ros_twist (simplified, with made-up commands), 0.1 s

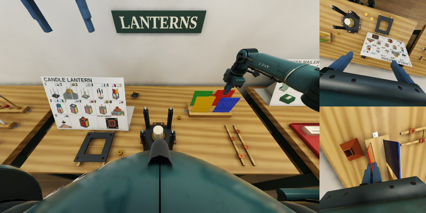R 591 -389 149, -1 0 -100, -100 0 1, 2. L 462 250 493, 0 0 -100, 0 100 0, 110. Base. Head 0 49. Camera 107 0 566, 66 0 -75, 0 -100 0

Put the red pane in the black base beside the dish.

right_twist: {linear: {x: 0.000, y: 0.000, z: 0.035}, angular: {x: 0.00, y: 0.00, z: 0.00}}
right_gripper: {position: 0.000}
left_twist: {linear: {x: 0.000, y: 0.000, z: 0.000}, angular: {x: 0.00, y: 0.00, z: 0.00}}
left_gripper: {position: 0.110}
cmd_vel: {linear: {x: 0.000, y: 0.000}, angular: {z: 0.00}}
head: {pan: 0.00, tilt: 0.00}
